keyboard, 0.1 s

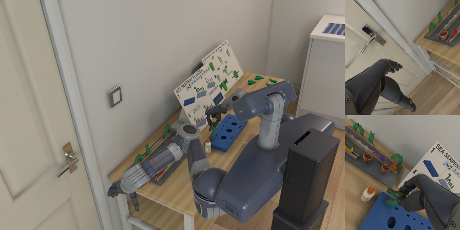R 168 1004 1417, -5 100 2, -85 -5 52, 1, tips 15 39 124, 23 55 125, 6 55 125, -10 42 56, -22 42 51. L -223 940 852, 0 100 0, 69 0 -73, 96, tips 15 12 123, 21 -106 124, 4 -106 125, -13 -107 122, -28 -104 102. Base. Camera 1891, -3 55 84, 100 5 0

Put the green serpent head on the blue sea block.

R> f3 x1
